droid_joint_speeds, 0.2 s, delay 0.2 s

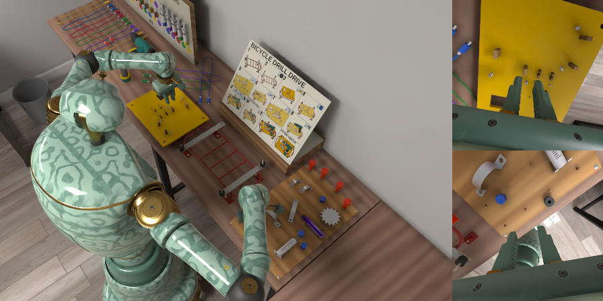R joints 110 92 -117 136 111 -97 106, 297 -373 114, 0 1 -100, -52 -86 -1, 31. L joints 77 51 -76 103 115 -112 -8, 472 261 110, 0 0 -100, -100 9 0, 18. Torso joints 364. Base. Camera -129 -698 1349, 39 40 -83, 72 -70 0

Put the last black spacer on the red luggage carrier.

[0.21, 0.04, -0.46, -0.11, -0.29, 0.25, -0.15, 0.72, 0.01, 0.01, 0.00, 0.01, 0.01, -0.01, 0.01, 0.83, -0.005, 0.000, 0.000, 0.00]
